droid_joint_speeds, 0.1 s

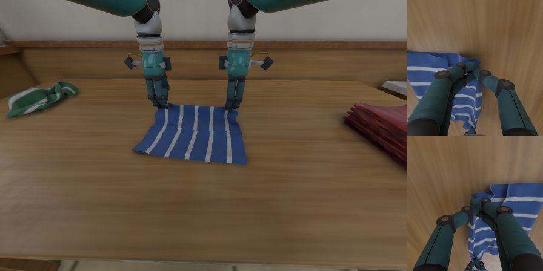R joints 83 26 -74 54 -96 81 48, 571 -85 859, 0 0 -100, -100 6 0, 0, tips 0 1 142, 12 -1 144, -12 3 147. L joints 85 26 -81 43 -88 78 24, 599 129 850, 0 0 -100, 99 -16 0, 0, tips 0 4 145, 12 -6 146, -12 -5 146. Torso joints 488. Base. Head 0 40. Camera 193 0 1055, 77 0 -64, 0 -100 0

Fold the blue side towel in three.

[0.00, 0.01, 0.00, 0.01, 0.00, 0.00, 0.01, 1.00, 0.000, 0.000, 0.000, 0.000, 0.000, 0.000, 0.000, 0.000, 0.000, 0.01, 0.02, 0.00, 0.06, 0.00, 0.01, 0.04, 1.00, 0.000, 0.000, 0.000, 0.000, 0.000, 0.000, 0.000, 0.000, 0.000, 0.000, 0.000, 0.000, 0.00, 0.00, 0.00]
